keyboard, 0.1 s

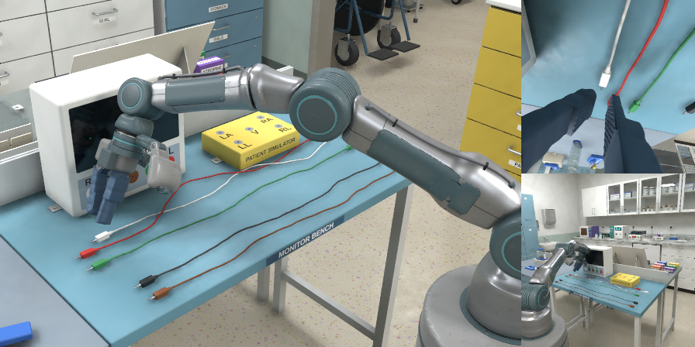R -293 746 1087, -31 86 -41, 71 -8 -70, 17. Base. Camera 805, 1 50 86, 100 -3 0

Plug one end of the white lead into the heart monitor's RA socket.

> a1 f9 s1
